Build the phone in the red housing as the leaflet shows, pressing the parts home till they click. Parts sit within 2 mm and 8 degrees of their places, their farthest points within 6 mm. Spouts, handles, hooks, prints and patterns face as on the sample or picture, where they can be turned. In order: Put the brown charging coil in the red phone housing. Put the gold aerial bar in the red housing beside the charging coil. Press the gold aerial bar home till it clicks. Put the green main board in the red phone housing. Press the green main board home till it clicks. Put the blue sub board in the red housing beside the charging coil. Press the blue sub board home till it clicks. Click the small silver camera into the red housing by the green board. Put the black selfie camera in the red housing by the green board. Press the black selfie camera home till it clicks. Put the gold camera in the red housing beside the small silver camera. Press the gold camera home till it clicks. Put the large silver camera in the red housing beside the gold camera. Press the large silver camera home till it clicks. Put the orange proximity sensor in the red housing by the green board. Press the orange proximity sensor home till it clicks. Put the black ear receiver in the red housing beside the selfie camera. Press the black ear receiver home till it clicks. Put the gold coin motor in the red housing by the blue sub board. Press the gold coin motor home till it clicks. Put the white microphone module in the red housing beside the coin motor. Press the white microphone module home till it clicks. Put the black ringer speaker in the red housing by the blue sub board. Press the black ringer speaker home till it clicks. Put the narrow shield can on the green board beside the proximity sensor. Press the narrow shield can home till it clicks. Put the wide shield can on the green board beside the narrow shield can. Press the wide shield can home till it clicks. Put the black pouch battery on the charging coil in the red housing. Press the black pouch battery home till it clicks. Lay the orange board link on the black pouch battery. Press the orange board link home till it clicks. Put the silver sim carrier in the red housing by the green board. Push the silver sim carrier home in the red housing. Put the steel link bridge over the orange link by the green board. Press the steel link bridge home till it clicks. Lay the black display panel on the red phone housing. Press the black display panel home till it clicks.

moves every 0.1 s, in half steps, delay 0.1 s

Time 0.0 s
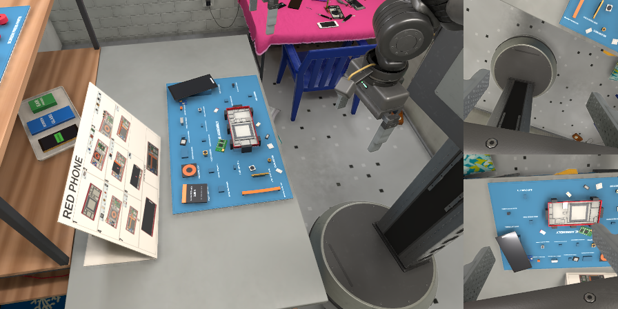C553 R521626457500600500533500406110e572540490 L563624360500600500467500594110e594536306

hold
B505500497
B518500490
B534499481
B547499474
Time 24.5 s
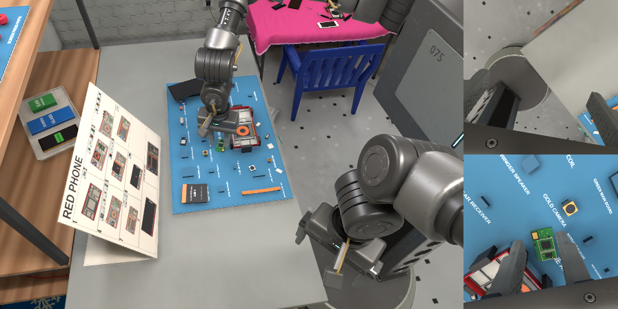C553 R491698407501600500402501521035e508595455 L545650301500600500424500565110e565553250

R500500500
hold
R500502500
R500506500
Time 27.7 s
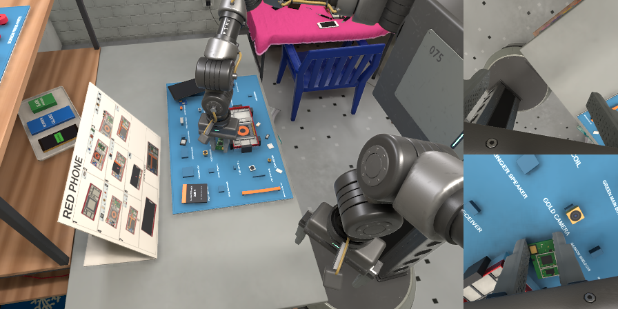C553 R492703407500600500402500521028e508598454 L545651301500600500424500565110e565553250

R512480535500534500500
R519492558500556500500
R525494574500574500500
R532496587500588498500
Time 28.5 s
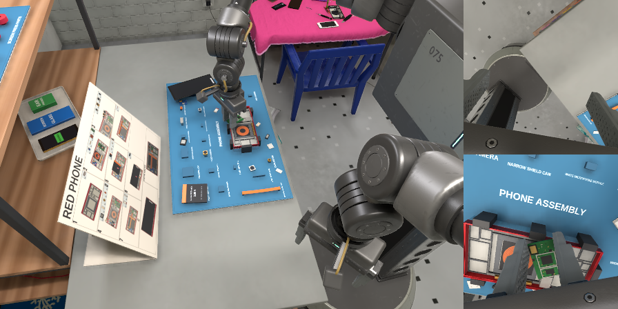C553 R500697432500600500455500589028e521597482 L545651301500600500424500565110e566553250

R520506552500552500500
R509502527500528500500
R503502510
hold
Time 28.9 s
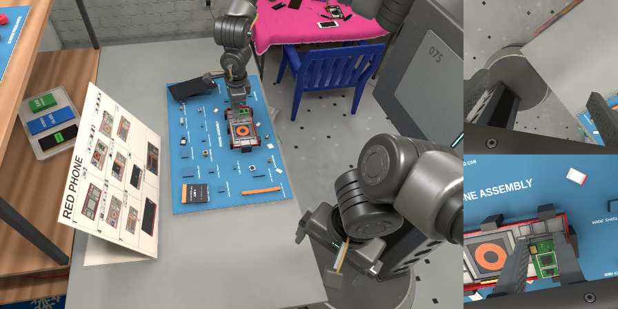C553 R504698441500600500484500599028e525598489 L545650301500600500424500565110e566553250

R500500498
R500498500500500500500
R500502500
R502508500
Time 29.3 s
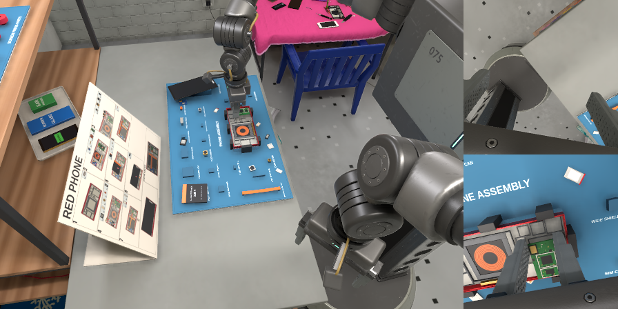C553 R504698441500600500485500599028e525598489 L545651301500600500424500565110e566553250

R502514500
R504516500
R504514500500502500500
R502508500
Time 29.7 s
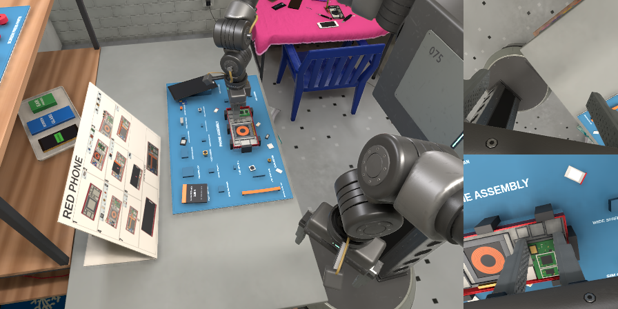C553 R504701441500600500485500599028e525600488 L545651301500600500424500565110e566553250

R500502500500500500510
R500500500500500500505
hold
hold
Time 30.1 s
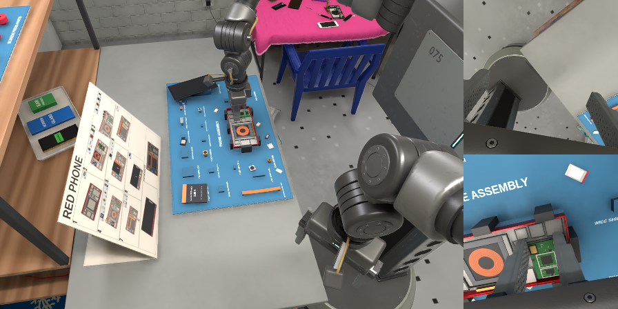C553 R504702441500600500485500599033e525600488 L545650301500600500424500565110e566553250

R500496500
R500490500
R510488503
R531492507
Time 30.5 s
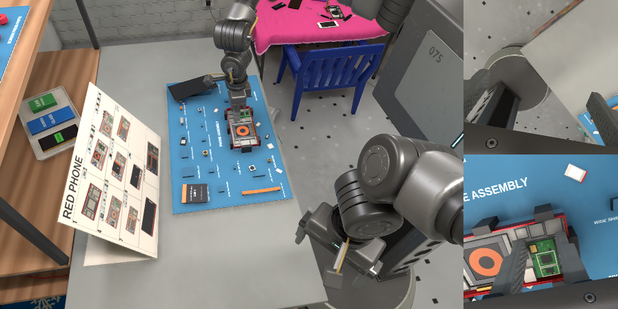C553 R504700441500600500485500599033e525599489 L545651301500600500424500565110e566553250

R537496510
R527498507
hold
hold
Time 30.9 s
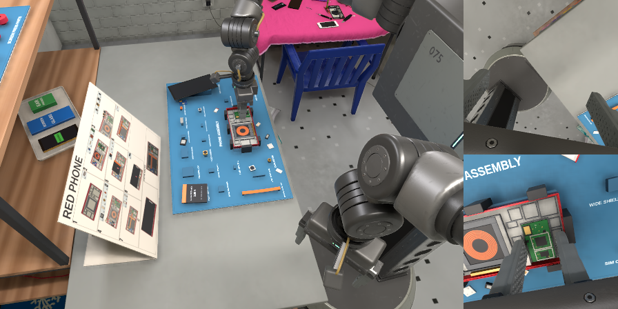C553 R510700442500600500485500599033e528600491 L545650301500600500424500565110e566553250

R498502498500500500477
hold
R500500500
hold
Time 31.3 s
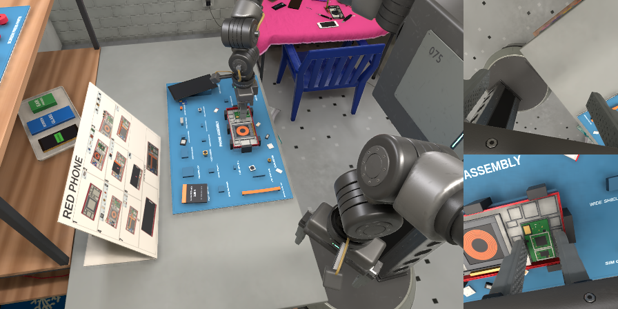C553 R510700442500600500486500599025e527600491 L545651301500600500424500565110e566553250

hold
hold
R500502500
R500504500
R502508500
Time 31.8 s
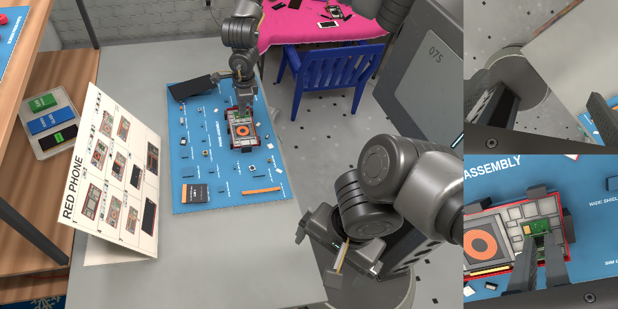C553 R510700442500600500485500599010e528600491 L545651301500600500424500565110e566553250

R500512500e496500496
R500514500
R500514500
R500516500
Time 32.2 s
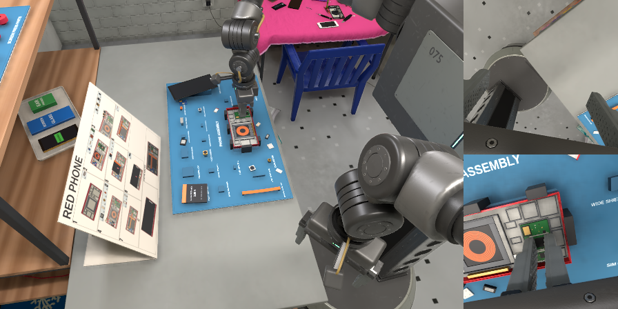C553 R510701442500600500485500599010e527600491 L545651301500600500424500565110e566553250

R500520500
R500522500
hold
hold
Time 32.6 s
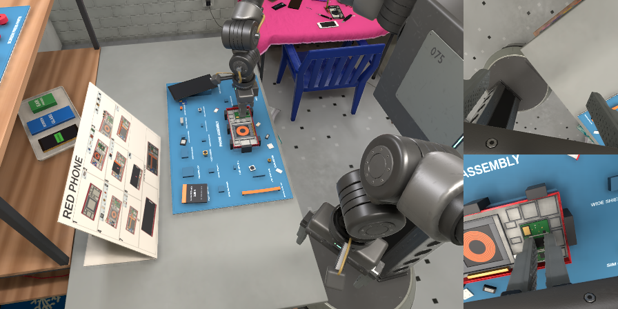C553 R510701442500600500485500599010e527600491 L545650301500600500424500565110e566553250

hold
R500502500
R498482502500498500500
R486474504500486500500
R473472507500472500526
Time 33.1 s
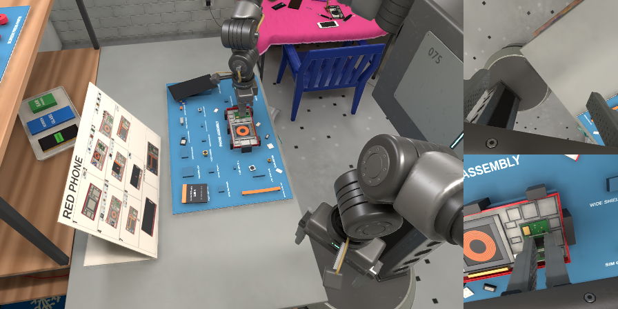C553 R509699443500600500483500598010e527599491 L545651301500600500424500565110e566553250

R453480513500454500500
R436486519500438500500
R418492525500422500500e486480483
R408494527500412500500
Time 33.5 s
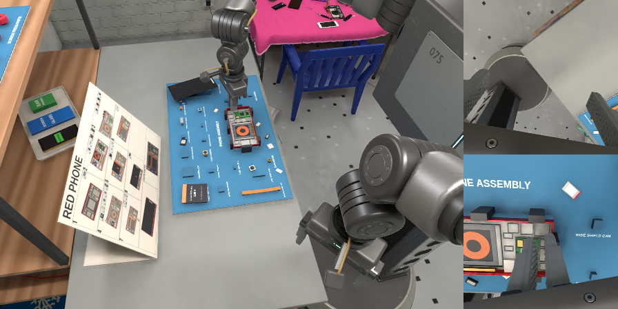C553 R497696446500600500447500585010e526596489 L545650301500600500424500565110e566553250

R403496529500404500500
R401496530500400502500
R401500532500400502500e471504459
R405504531500404500500e469514455
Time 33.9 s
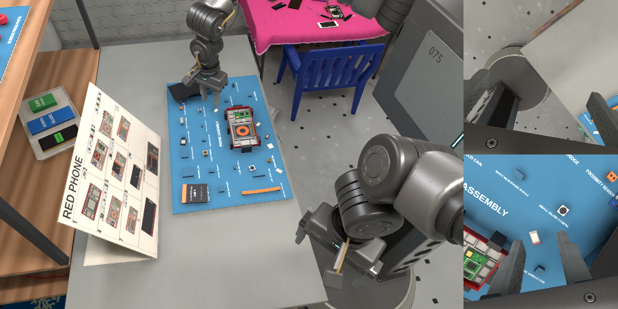C553 R478695452500600500406500535036e521594482 L545650301500600500424500565110e566553250

R414510526500414500500e468522453
R422512523500422500500
R440514517500440502500
R457512513500458502500
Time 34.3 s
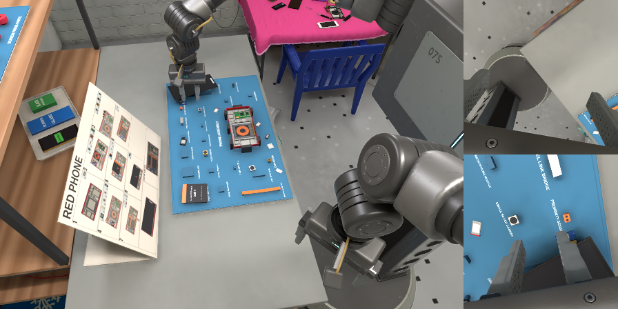C553 R463697456501600500401501485036e515598472 L545650301500600500424500565110e566553250

R479508508500476502500
hold
hold
hold
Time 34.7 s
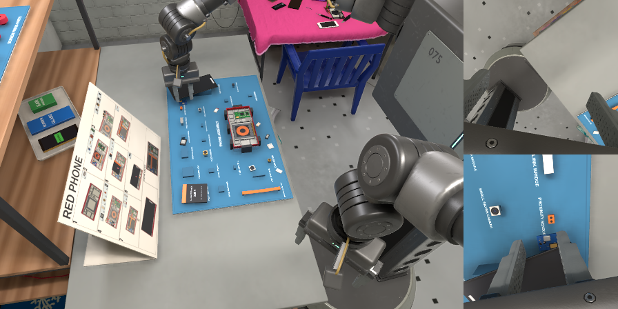C553 R460699457500600500403500474036e514599470 L545650301500600500424500565110e566553250

hold
R500500498500500500464
hold
R500500500
hold
